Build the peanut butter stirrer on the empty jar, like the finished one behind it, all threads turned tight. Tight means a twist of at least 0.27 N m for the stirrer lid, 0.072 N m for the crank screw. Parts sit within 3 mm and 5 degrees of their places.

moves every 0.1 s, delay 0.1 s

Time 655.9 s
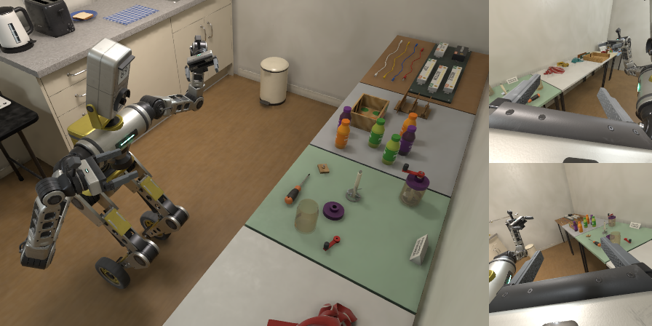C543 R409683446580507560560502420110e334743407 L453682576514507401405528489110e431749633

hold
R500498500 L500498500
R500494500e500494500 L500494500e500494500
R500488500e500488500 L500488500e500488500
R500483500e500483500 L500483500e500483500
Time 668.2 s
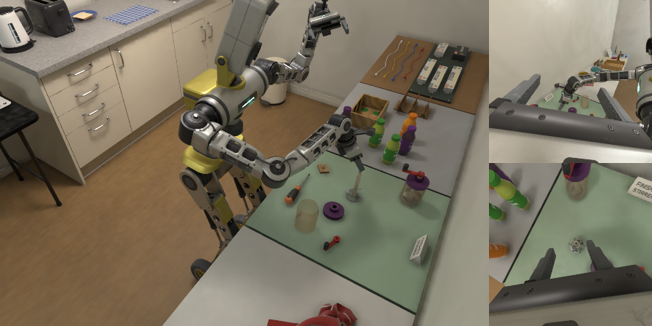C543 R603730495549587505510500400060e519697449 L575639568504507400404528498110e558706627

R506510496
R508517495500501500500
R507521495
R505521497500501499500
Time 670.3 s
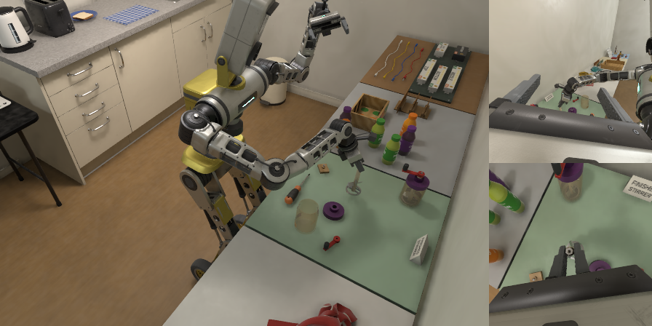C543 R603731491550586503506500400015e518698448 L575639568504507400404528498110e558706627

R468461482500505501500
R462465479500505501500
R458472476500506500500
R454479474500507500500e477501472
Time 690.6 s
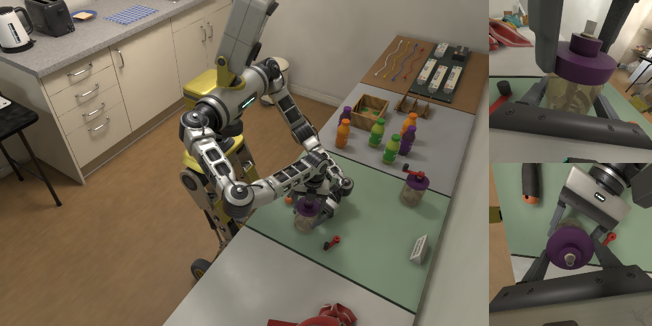C543 R551748455500600500595500470080e490692417 L547761453421518441440500580079e557734547

R500501501500559499500
R500501501500559499500
R501501501500558499500
R501501501500558499500
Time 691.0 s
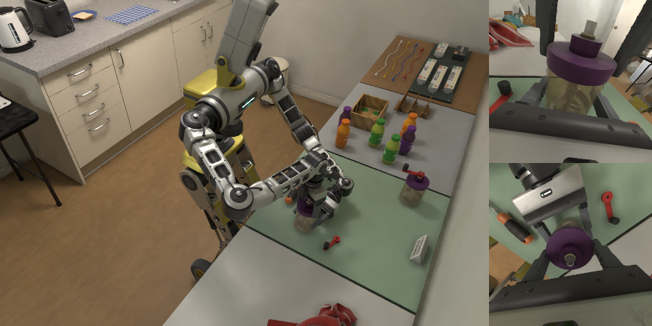C543 R551748456499600500536500407080e490695417 L547761453421518441440500580079e557734547

R501501500500559499500
R502501500500559499500
R502501500500558500500
R502501500499558500500
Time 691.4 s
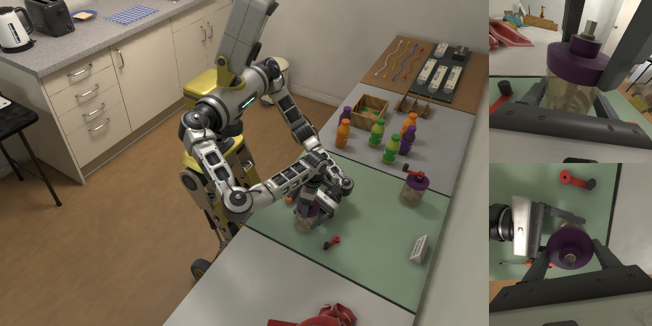C543 R551748456499600500450500413080e490699418 L548761453421518441440500580079e557734547

R502501499499559499500
R502501499499559499500
R502501498499559500500
R502501498499559500500
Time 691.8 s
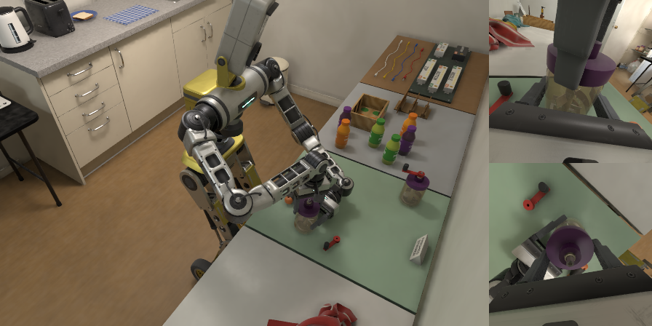C543 R551748457500600500401500484080e490703420 L547761453421518441440500580079e557734546

R502501498499555499500e499506502
R501501497499535499500
R502501498500515499490
R502501499500505499490
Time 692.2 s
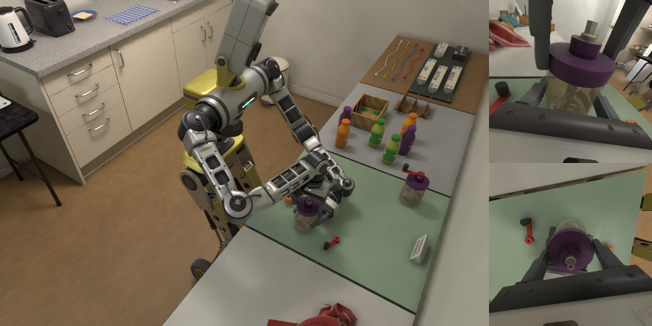C543 R551748456499600500415499553080e490706421 L547761453420518443442500582079e557734546

R502501500500503499490
hold
hold
R501501499
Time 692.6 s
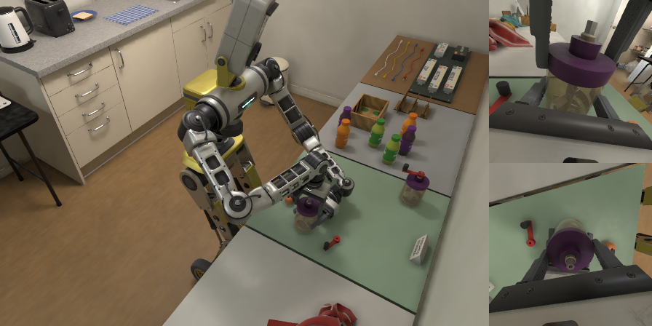C543 R552748456500600501416499555079e490706421 L547761453420518442441500581079e557734546

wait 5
R501501499499515500500
R501501499499528500500
R502501499500523499500
hold
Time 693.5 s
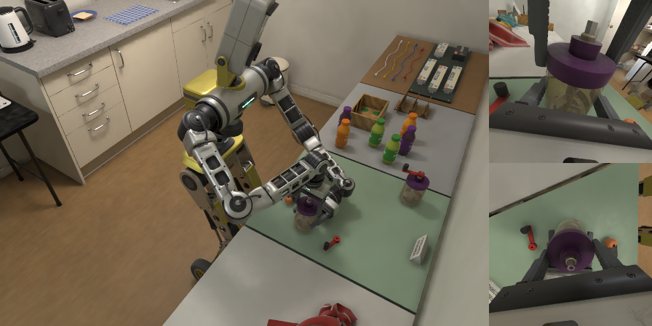C543 R551748456499600500426499567080e490706422 L547761454418518445444500583080e557733545

hold
hold
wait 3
R501501498499506500521
hold
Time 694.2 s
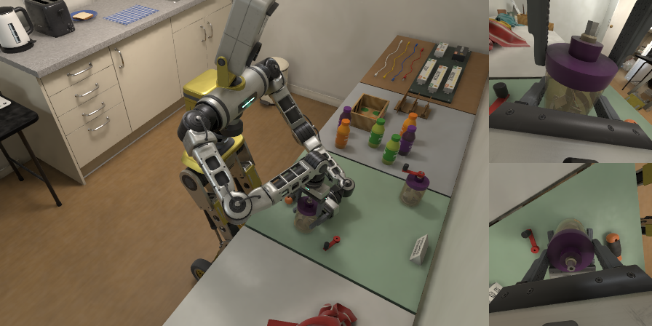C543 R552748457500600501430499572079e490707422 L547761453419518445444500583079e557733545

R500500499500503500500
R500500500
R500497500
R501490500
